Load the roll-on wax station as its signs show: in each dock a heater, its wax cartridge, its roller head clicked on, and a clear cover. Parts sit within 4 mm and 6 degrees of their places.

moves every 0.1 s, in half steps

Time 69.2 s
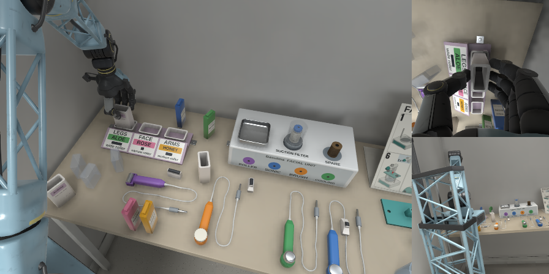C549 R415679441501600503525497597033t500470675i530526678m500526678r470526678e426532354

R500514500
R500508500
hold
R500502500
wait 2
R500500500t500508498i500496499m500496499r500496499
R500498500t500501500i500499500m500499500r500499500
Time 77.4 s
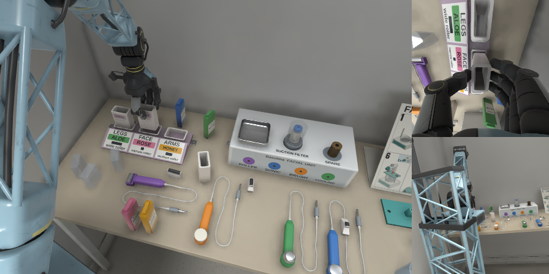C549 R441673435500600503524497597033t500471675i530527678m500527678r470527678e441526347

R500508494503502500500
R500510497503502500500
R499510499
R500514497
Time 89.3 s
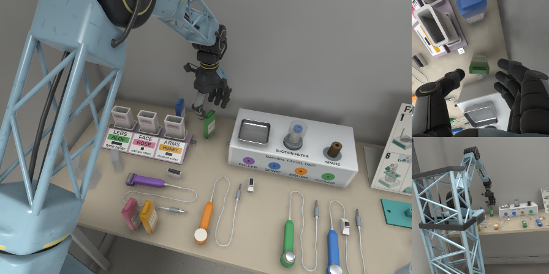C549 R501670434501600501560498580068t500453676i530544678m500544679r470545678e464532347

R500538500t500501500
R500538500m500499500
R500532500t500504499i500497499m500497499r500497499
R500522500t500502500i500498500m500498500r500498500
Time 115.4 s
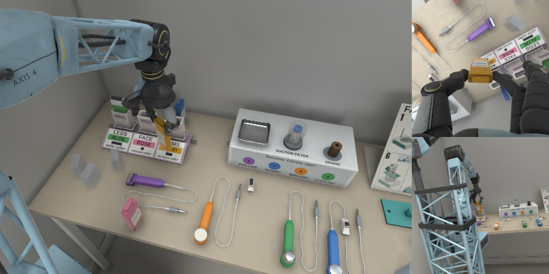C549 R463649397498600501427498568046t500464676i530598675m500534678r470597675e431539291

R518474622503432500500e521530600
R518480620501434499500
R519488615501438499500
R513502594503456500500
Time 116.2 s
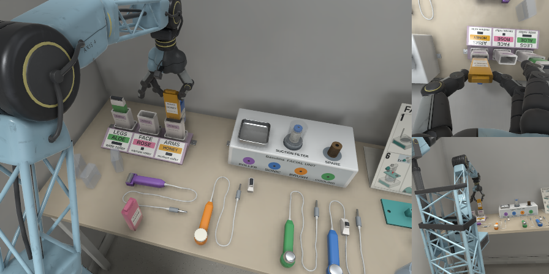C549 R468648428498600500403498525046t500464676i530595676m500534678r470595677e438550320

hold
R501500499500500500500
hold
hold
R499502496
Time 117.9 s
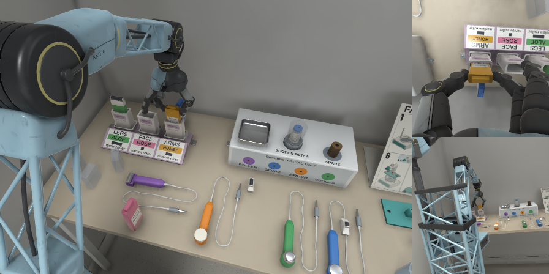C549 R468666427498600500403498525046t500464676i530595676m500534678r470595677e439553325

R500538500
R500526500
R500516497
hold
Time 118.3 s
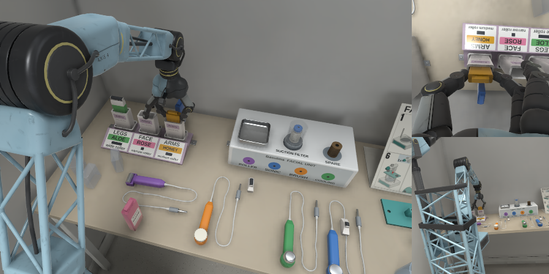C549 R468672427498600501403498525046t500464676i530595676m500534678r470595677e440554326

hold
R500504500
hold
Rt500509498m500486497
R500502500t500502500m500497500
R500500500t500499500m500501500
hold
R500500500t500499500
Rt500499500m500501500
Rt500496500m500503500
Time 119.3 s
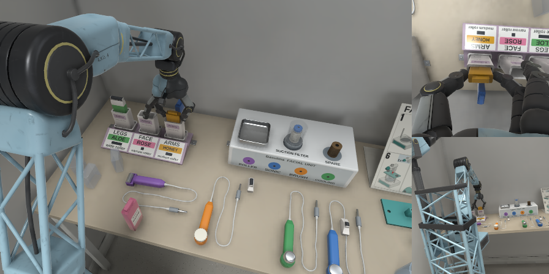C549 R468672427498600501403498525051t500462676i530595676m500536678r470595677e440554326

Rt500493500i500512494m500506500r500512493
R500496500i500518490r500517491
R500478497t500496500i500519489m500503500r500517490
R499456493t500499500i500515489r500516489
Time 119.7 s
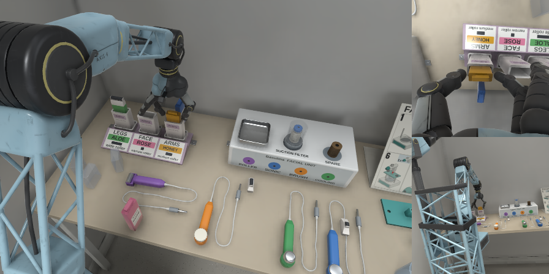C549 R468669427498600501403498525061t500456676i530613667m500541678r470611668e440553326

R491438470499502501500i500512491r500514489
R484432444t500501500i500510491m500499500r500512491e479464438
R474444413497504500500t500505500i500507494m500495500
R466464390496504501500t500508500m500492500
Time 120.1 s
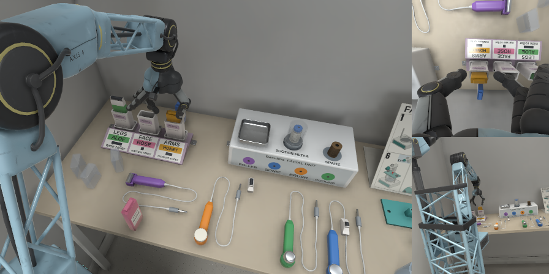C549 R463657414498600500404498527057t500458676i530622660m500539678r470625657e436547313

R464488375494504503500t500507500m500494500
R463500371494504503500t500504499i500502498m500494499r500499501
R460506371494506503500t500501500i500503497m500499500r500499500
R461508372493506504500t500503500m500497500
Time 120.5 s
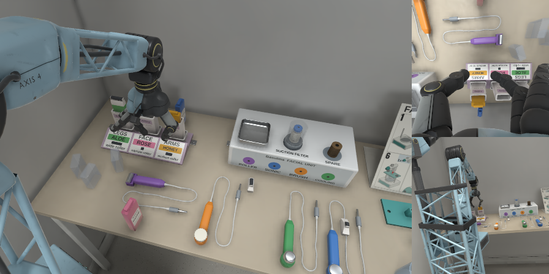C549 R456657388496600497405497530046t500464676i530621661m500533678r470623659e433539291

R463508371493506504500t500503500m500497500
R463510371493504504500t500508498i500501499m500488497r500500499
R463514371494504503500t500502500i500504496m500499500r500505495
R463518374494506503500t500503500i500504496m500497500r500506495
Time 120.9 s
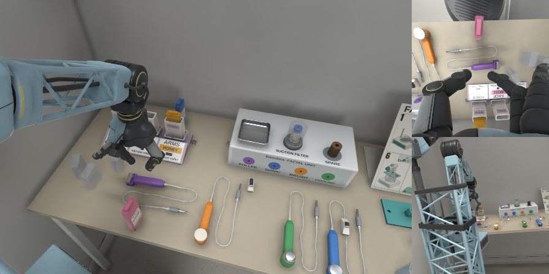C549 R448660362494600495406496533035t500468675i530620661m500527677r470618663e430535269

R464524381494506503500t500499501m500504502r500505496
R466528392494504503500r500505496
R478532420r500503497
R485534448
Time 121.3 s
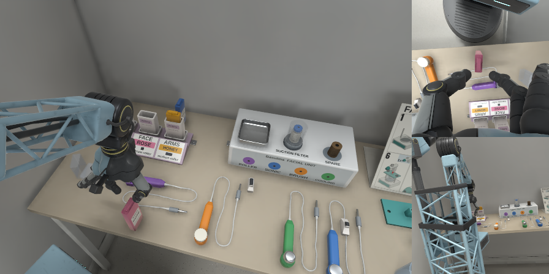C549 R442666342493599493407496536038t500468676i530620661m500530678r470622659e428535252

R492524477r500503497
R498510491r500504496
R500500500499500501500
hold
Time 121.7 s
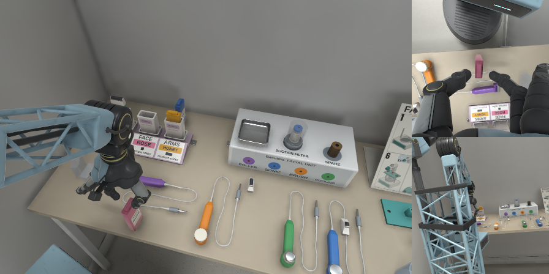C549 R441668340492599492407496536039t500468676i530620661m500530678r470622660e427536251

hold
R500508497r500503497
R500518497500498500500t500501500m500498500
R499532499m500497499
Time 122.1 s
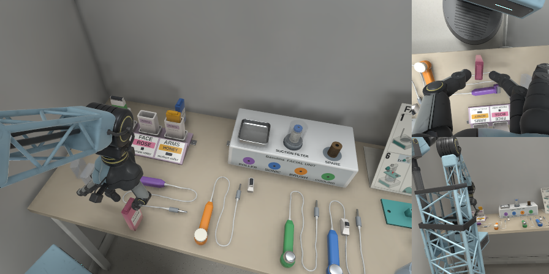C549 R441670340492599492406496535038t500468676i530620661m500529678r470621660e428535252

R499538499t500505499i500503498m500491498r500501499
R499538499t500502500i500505495m500498500r500504497
R499532499i500505496
R500524500t500505499i500501499m500495499r500502498
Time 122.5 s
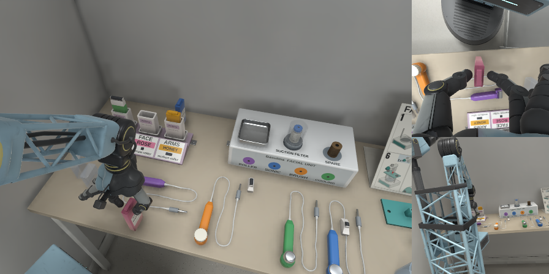C549 R441678340492599491406496535032t500470676i530624658m500525678r470623658e428535258

R500514500t500502500i500502499m500498500r500502498
R500506500t500505500m500495500
R500502500t500507501
Rt500509501m500497501
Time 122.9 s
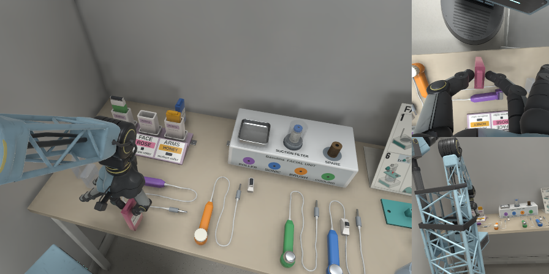C549 R441679340492599492406496535021t500476676i530624658m500521678r470624657e429535260

Rt500504500m500496500
Rm500496500
Rt500504498i500500499m500493497r500499501
R500498500t500510496i500497503m500486494r500493506
R500478503t500514495i500493506m500481492
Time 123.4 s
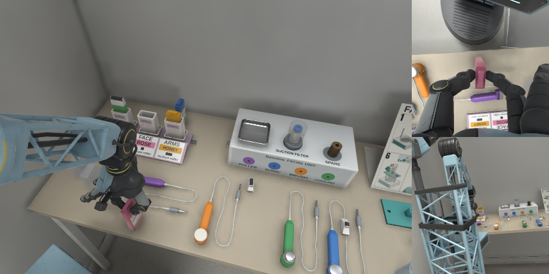C549 R441679340492599492406496535016t500478676i530621660m500518677r470623658e429535260

R501456510t500514495i500492506r500492506
R500436538500508500500i500491507r500492506
R501428572500522500500i500493505r500492506
R500432603500540500500i500493505r500492505
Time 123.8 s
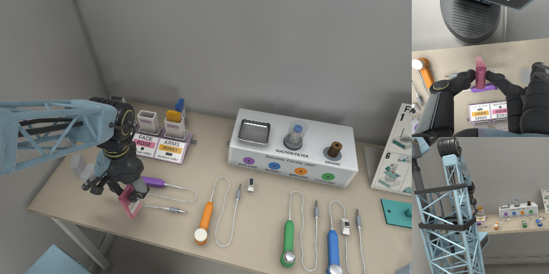C549 R441667347492599493409496541015t500480676i530612667m500518677r470613666e428535258

R501440619500554500500i500496503r500492505
R500450627500562500500i500496502r500492505
R500456630500564500500i500499501r500492505
R500462630501566501500r500492505
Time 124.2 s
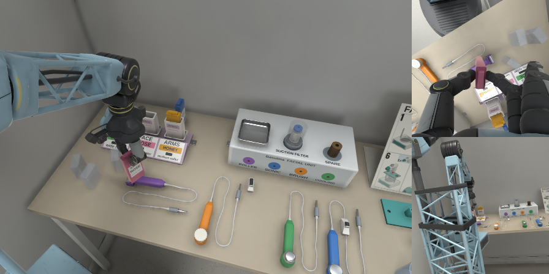C549 R441656373490599496433496574015t500480676i530605672m500518677r470604672e430536274

R500464630501566501500
R499468626501564501500
R499470623501562499500
R499474623501562499500r500500499
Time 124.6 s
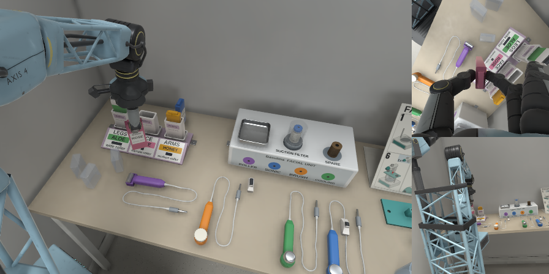C549 R441649399489599500473497596015t500480676i530606672m500518677r470598676e432539292

R499474626503564500500
R499480626503562500500
R501488622503558500500r500497501e506534587
R500504598501540499500e508532574
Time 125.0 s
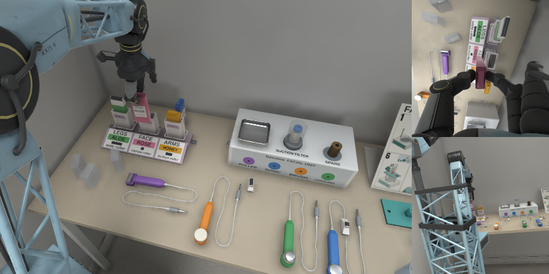C549 R441645424490599505517497599015t500480676i530606672m500518677r470598675e432545311

R501516567
R499516534503504500500
R498508513
hold
